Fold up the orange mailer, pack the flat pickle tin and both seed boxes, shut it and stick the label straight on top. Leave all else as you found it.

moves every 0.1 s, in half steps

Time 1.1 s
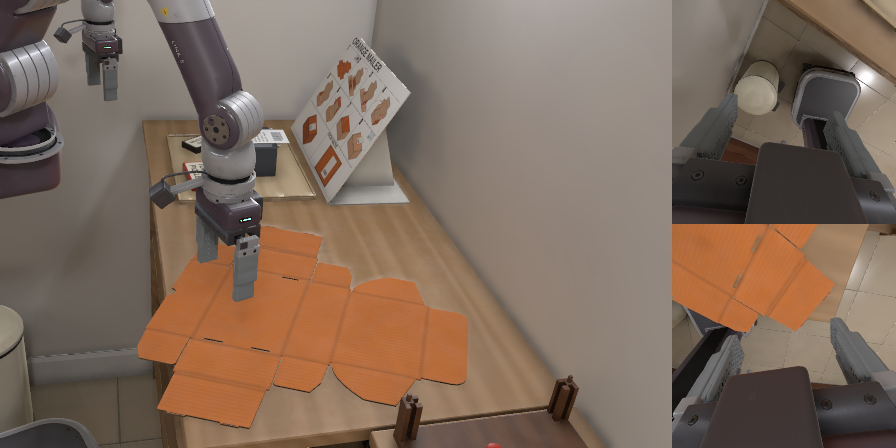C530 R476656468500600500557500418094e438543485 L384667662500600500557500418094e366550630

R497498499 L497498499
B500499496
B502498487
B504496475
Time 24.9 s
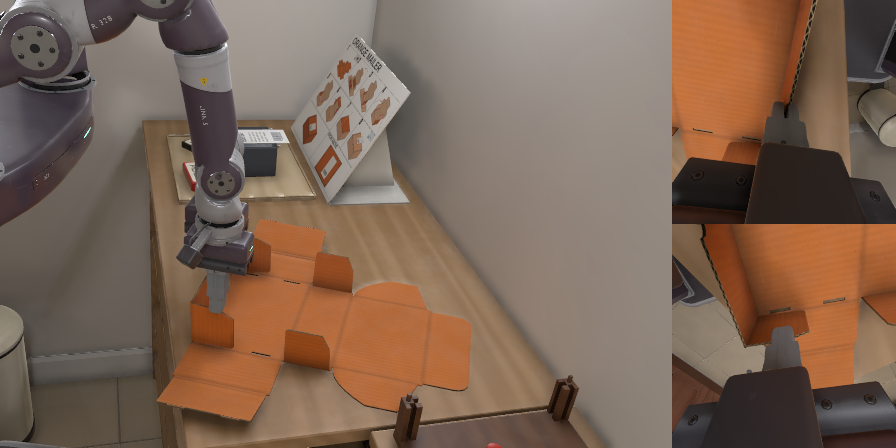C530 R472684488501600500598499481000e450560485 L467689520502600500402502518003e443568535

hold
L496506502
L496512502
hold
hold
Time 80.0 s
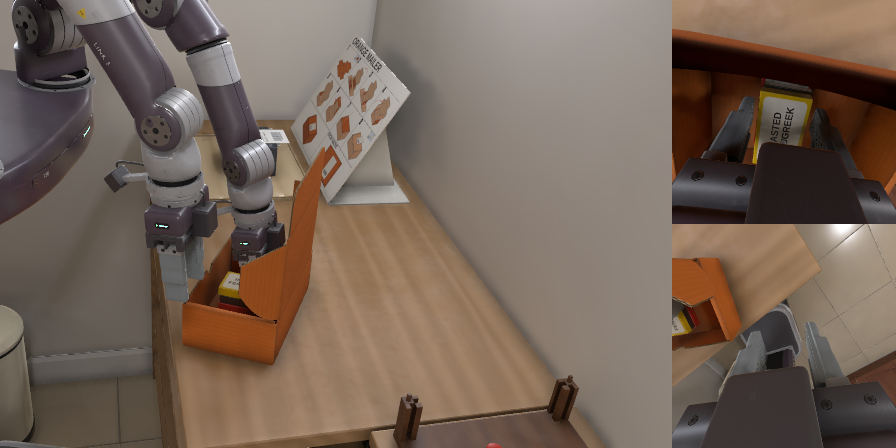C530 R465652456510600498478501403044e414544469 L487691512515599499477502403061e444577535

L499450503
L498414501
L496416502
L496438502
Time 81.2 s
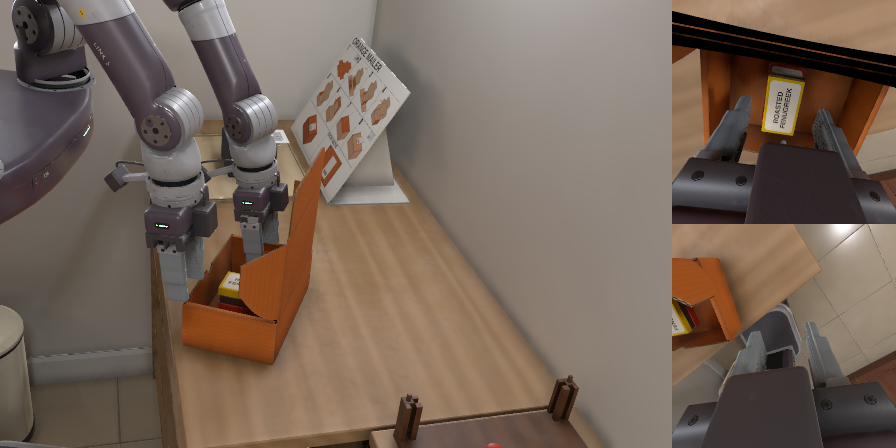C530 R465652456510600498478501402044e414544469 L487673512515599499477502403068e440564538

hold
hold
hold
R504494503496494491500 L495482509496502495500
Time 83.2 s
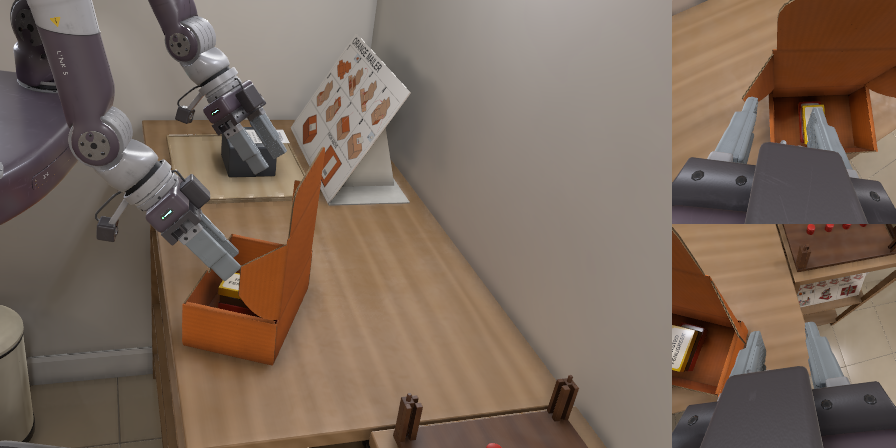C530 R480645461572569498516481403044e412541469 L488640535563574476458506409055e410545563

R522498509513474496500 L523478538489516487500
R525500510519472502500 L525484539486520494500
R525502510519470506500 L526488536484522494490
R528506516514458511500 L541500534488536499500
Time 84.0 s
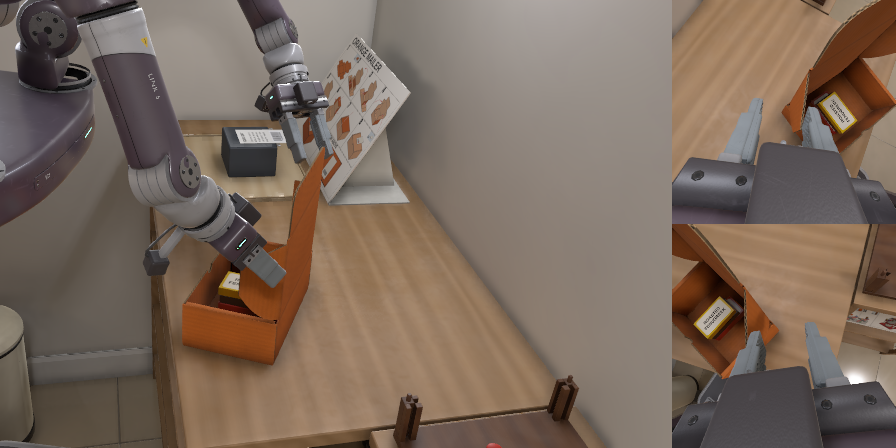C530 R491649465549576542565501424044e429545455 L507645548534573441414499450045e440548578

R497498504 L521528506516534501500
L507512501509518500500
L500502500504506498500
hold
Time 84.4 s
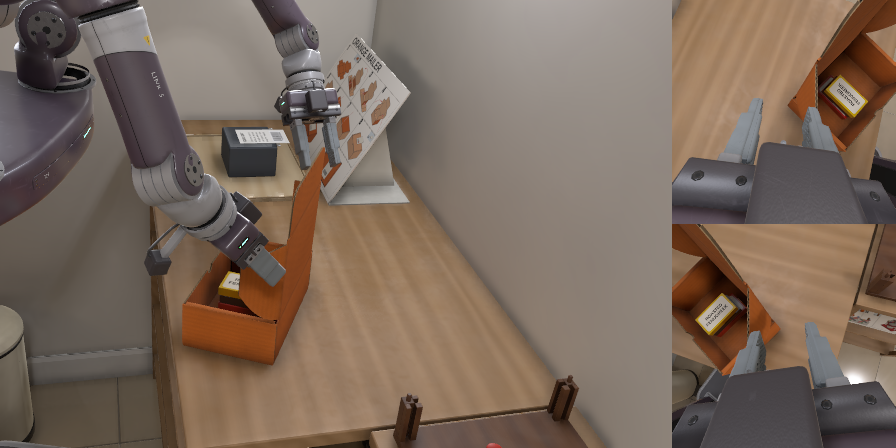C530 R490648466548576543566501425044e429545455 L509648549527576441408502460045e446553578

hold
hold
hold
L497498499
hold
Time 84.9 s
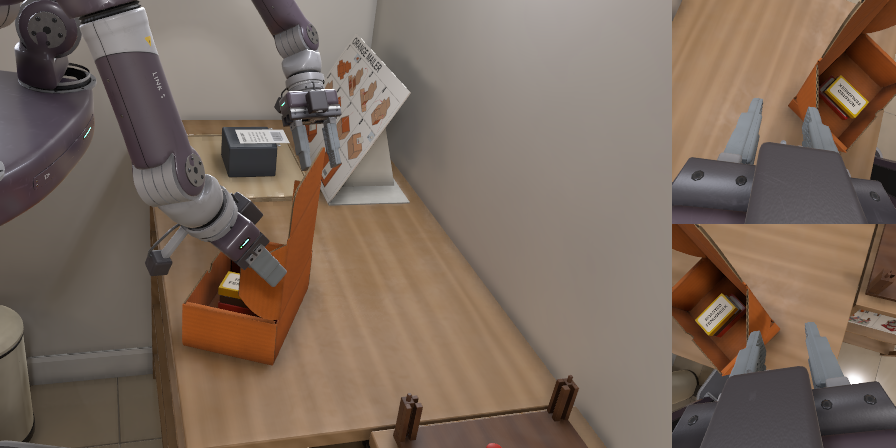C530 R491648466548576543566501425044e429545455 L509648549527576441408502460045e446553578

L499498498
hold
hold
hold
R496514500 L496514500
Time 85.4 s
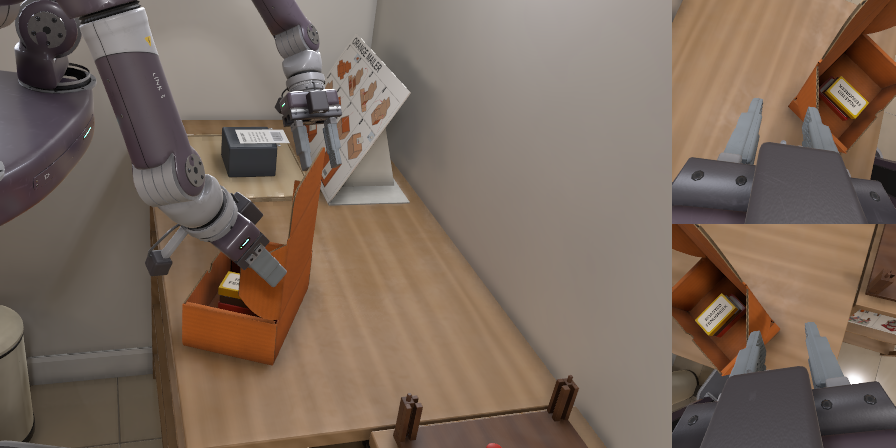C530 R491648466548576543566501425044e429545455 L509648548527576441408502460045e446553578

R496534502 L496534500
R496550506499494498500 L494550496500506500500
R496554515499486498500 L488554490500514500500
R495536531500468500500 L482536476500530500500
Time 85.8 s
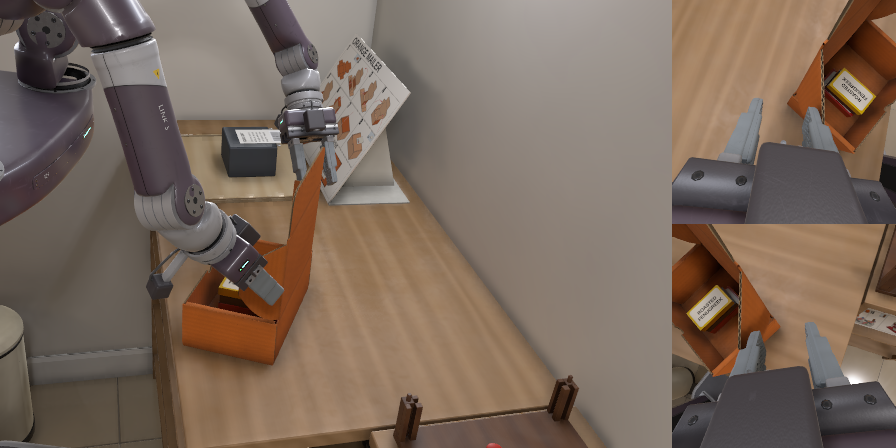C530 R490658467546576545570500428044e435552453 L508658547524576440406502465045e451560578

R495512545500452500500 L477512462500548500500
R500498547500446500500 L479500457500556500500
R506494544500444500500 L484494457500556500500
R508496543500452500500 L488494457500548500500
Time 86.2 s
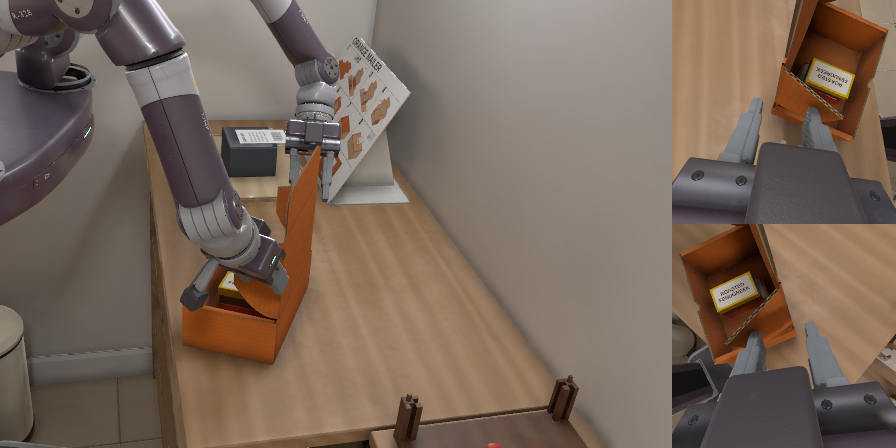C530 R491660477525577559592500460044e441557455 L504660538499577436400502504044e456566574

R508498543502462499500 L488498457498538501500
R508502540502478499500 L488502461497522499500
R507506532 L491506469
R509502518 L499504480
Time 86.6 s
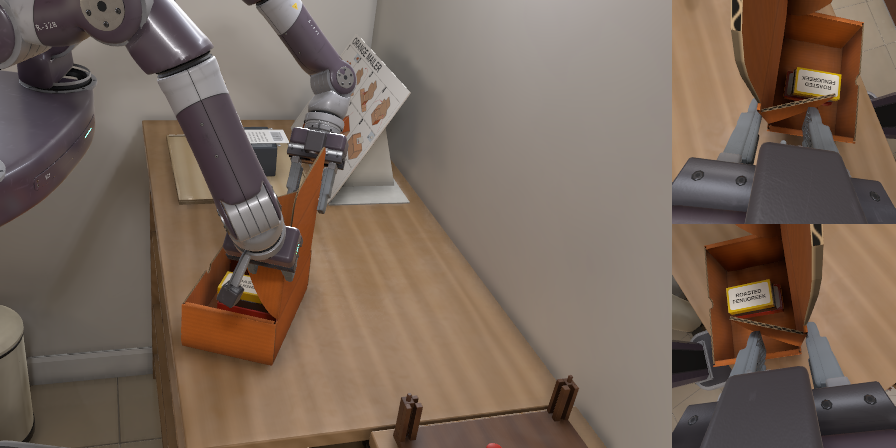C530 R493661485513576563598501478044e446560459 L503660530487576437403502522045e459569569

R512498503500502500492 L506502490500498500491
R515498495 L513500496
R513498496502500499471 L514498497500498500464
R508498498 L508498498
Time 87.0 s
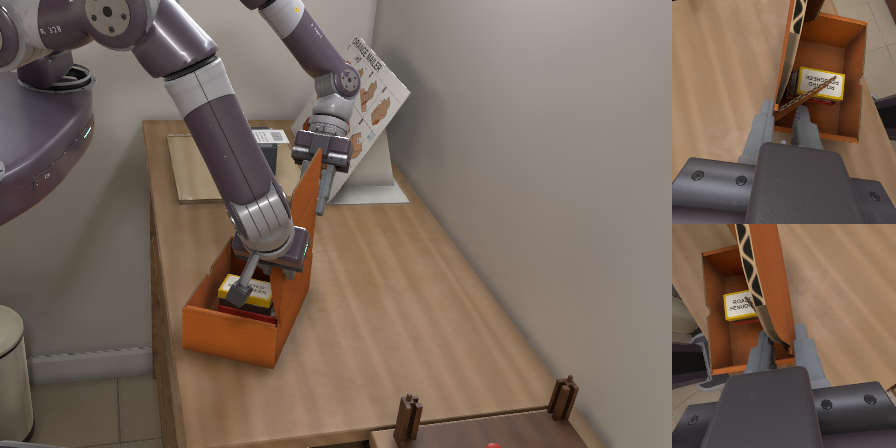C530 R496661485513576563598501478010e447562459 L505661529488576437402502522011e460571568

R498500501498500496495 L499500498499500498495
R487502504496502487500 L487502502496500487495
R477502507493502472500 L476504505493498472500
R468506511491502458500 L465506506489498459500
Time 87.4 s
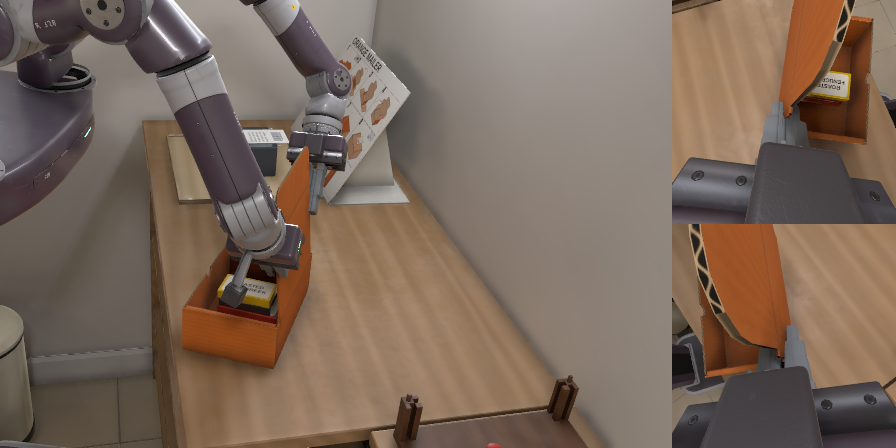C530 R494661486521576562597490478007e445559459 L503661529496575435403514522004e457568569

R461510512488500448500 L459510507487500451500
R458516514486500443500 L457516508486500444500
R460520513486502443500 L459520507486498444500
R461524512486502443500 L461524506485498445500
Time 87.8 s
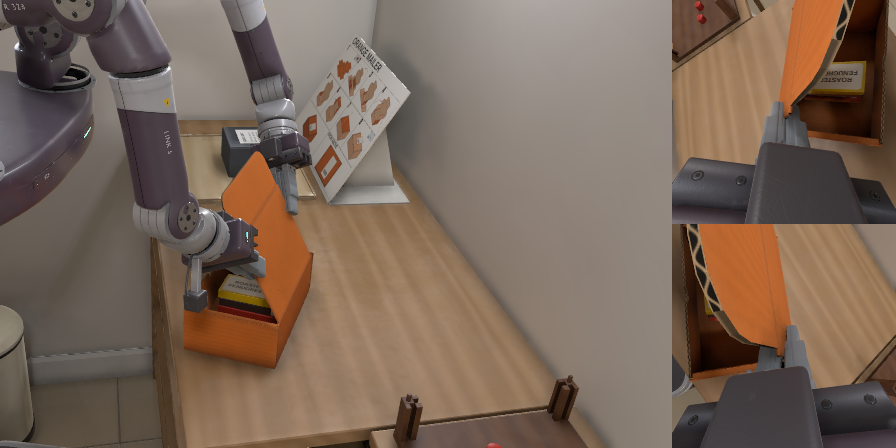C530 R486664487551566555585451480007e437560460 L495664531525565428417553519005e449565573

R465526510486500444500 L464526504485500447500
R475524508488500452500 L472524502488500457500
R481520507492502464500 L479518502491498467500
R489510505495502480500 L487508500493500481500
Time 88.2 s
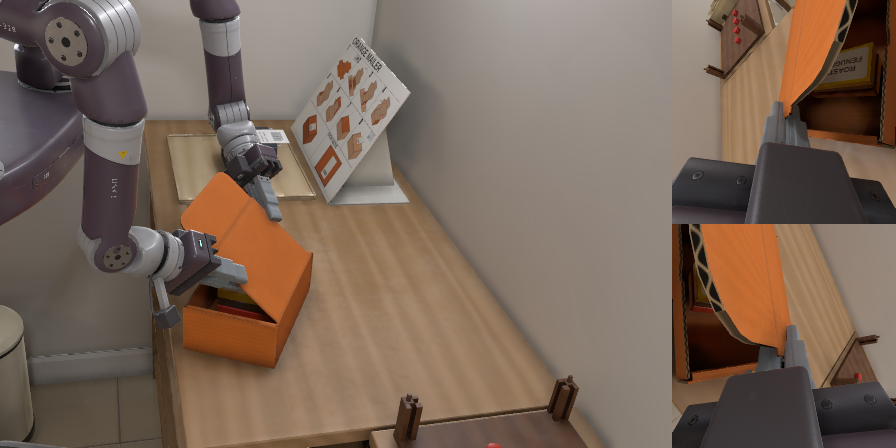C530 R480669488571549550563424485007e436572459 L490669532545547424440579514004e446575576

R493504503
L496498497
L498498496498500501500
hold
hold
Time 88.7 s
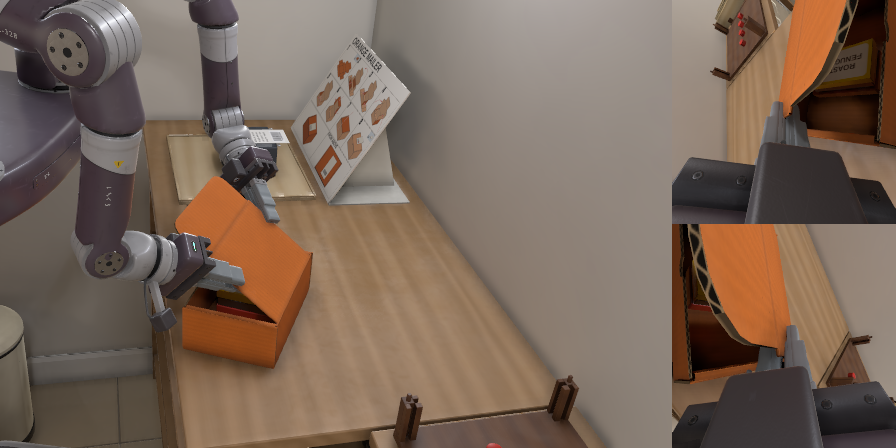C530 R479670488573547550561422486007e436574459 L489670532546546424442580513004e446576576

R493500503501500497514
R485500501501500497521
R468490493 L499496498
R452472483500500500500
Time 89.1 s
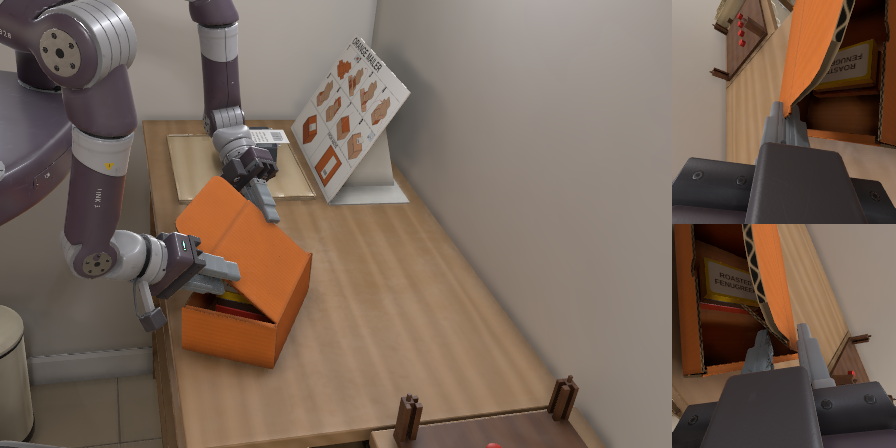C530 R475669487573547550560421486028e435574458 L489670532545546424441580513004e446576576

R442456477
R445444478502500504500
R456436488506500517500
R470436503509498531490
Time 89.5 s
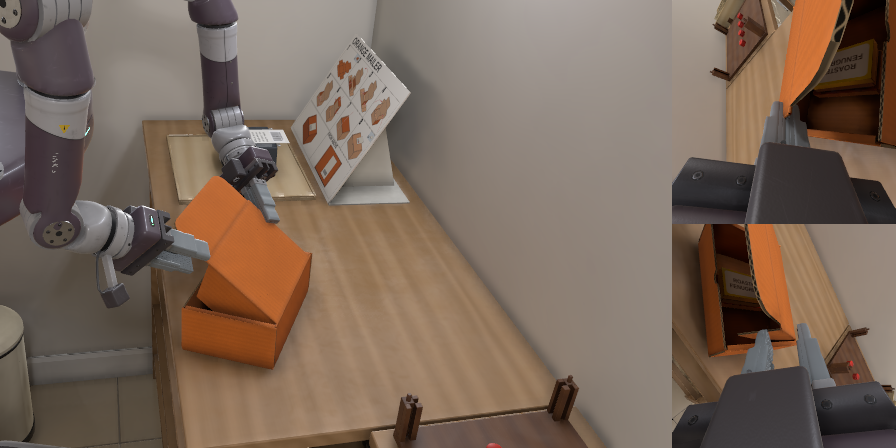C530 R464656483569552550567427484028e425560453 L489670532546546424441580513004e446576576

R482440522508498536500
R490448538508500534472
R503468570506500522500
R516488601
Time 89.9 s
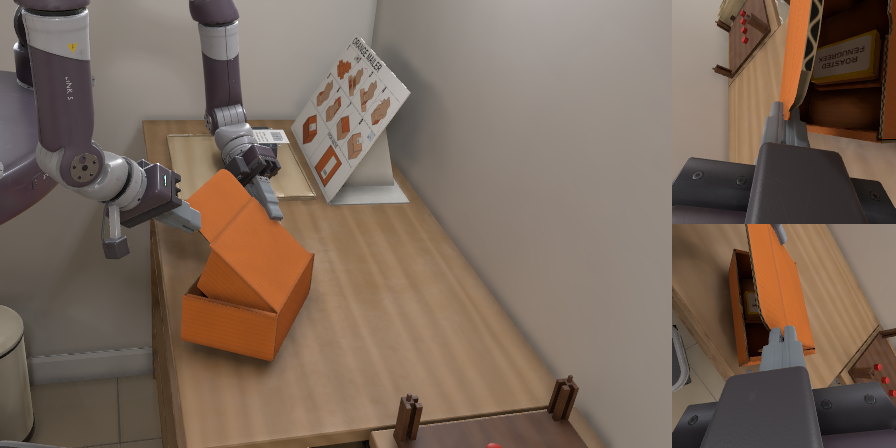C530 R463647494557563553580443481000e418543464 L489669533545545423442580513004e446576577

R525500621
R521504617
R509508602
R499518594
